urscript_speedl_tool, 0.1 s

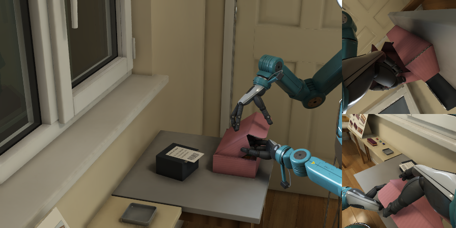R 283 710 1581, 17 89 -42, -98 14 -11, 96, tips 15 -12 123, 21 106 124, 4 106 125. L 254 785 1548, -96 5 27, -27 0 -96, 0, tips 15 -36 124, 20 -48 123, 5 -48 124. Base. Camera 890, 0 39 92, 100 0 0

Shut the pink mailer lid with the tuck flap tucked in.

speedl(in_tool([0.009, -0.003, 0.023, 0.05, -0.06, 0.08]), a=5) # right
rq_move(0) # right
set_thumb([0.000, 0.000, 0.000]) # right
set_index([0.000, 0.000, 0.000]) # right
set_middle([0.000, 0.000, 0.000]) # right
speedl(in_tool([0.000, 0.000, 0.000, 0.00, 0.00, 0.00]), a=5) # left
rq_move(254) # left
set_thumb([0.000, 0.000, 0.000]) # left
set_index([0.000, 0.000, 0.000]) # left
set_middle([0.000, 0.000, 0.000]) # left
set_base([0.000, 0.000, 0.00])
